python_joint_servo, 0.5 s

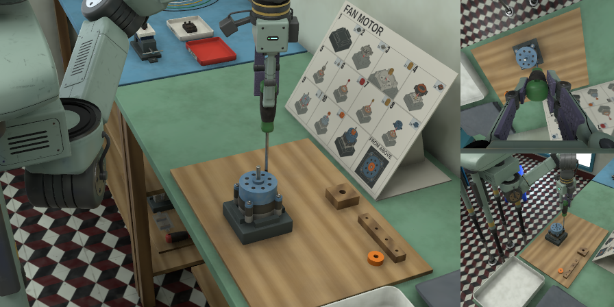R joints -65 112 56 107 56 112 143, 598 29 281, 0 0 -100, 32 95 0, 31. Torso joints 601. Base. Camera 122 -944 864, 32 77 -55, 92 -38 0
arm.servo_j([-1.130, 1.955, 0.984, 1.871, 0.983, 1.960, 2.494])
arm.gripper.move(0.031)
torso.move(0.601)
base.move(0.000, 0.000, 0.000)

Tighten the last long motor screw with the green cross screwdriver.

arm.servo_j([-1.203, 2.075, 1.053, 1.870, 0.906, 1.845, 1.429])
arm.gripper.move(0.022)
torso.move(0.602)
